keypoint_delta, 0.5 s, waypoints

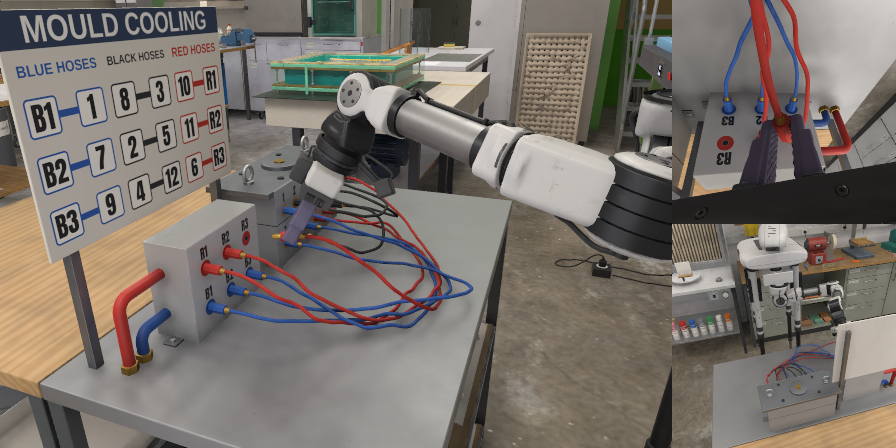R -70 314 728, -49 87 2, -4 -1 -100, 14. Base. Camera 489, -1 38 92, 100 2 0

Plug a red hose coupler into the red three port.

R452525574514501523502502554 B500500500
